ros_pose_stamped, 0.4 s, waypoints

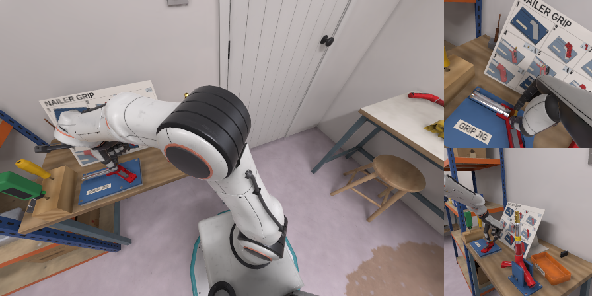R 488 472 56, -18 12 -98, 98 7 -17, 5, tips 22 49 177, 23 85 178, 10 64 89, -15 61 79, -31 59 72. Base. Camera 13 136 615, 59 -18 -78, -29 -96 0
pose: {position: {x: 0.4877, y: 0.4719, z: 0.0556}, orientation: {x: -0.681, y: -0.725, z: 0.018, w: 0.105}}
gripper: {position: 0.0046}
thumb: {thumb_x: 0.0219, thumb_y: 0.0488, thumb_z: 0.1766}
index: {index_x: 0.0228, index_y: 0.0848, index_z: 0.1784}
middle: {middle_x: 0.0097, middle_y: 0.0644, middle_z: 0.0892}
ring: {ring_x: -0.0146, ring_y: 0.0613, ring_z: 0.0794}
little: {little_x: -0.0312, little_y: 0.0593, little_z: 0.0723}
base: {forward: 0.0000, left: 0.0000, turn_left: 0.000}

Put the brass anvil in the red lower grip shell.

pose: {position: {x: 0.4904, y: 0.4746, z: 0.0549}, orientation: {x: -0.683, y: -0.725, z: 0.075, w: 0.039}}
gripper: {position: 0.0000}
thumb: {thumb_x: 0.0234, thumb_y: 0.0604, thumb_z: 0.1735}
index: {index_x: 0.0241, index_y: 0.0743, index_z: 0.1749}
middle: {middle_x: 0.0096, middle_y: 0.0645, middle_z: 0.0891}
ring: {ring_x: -0.0150, ring_y: 0.0618, ring_z: 0.0790}
little: {little_x: -0.0303, little_y: 0.0586, little_z: 0.0723}
base: {forward: 0.0000, left: -0.0001, turn_left: 0.000}
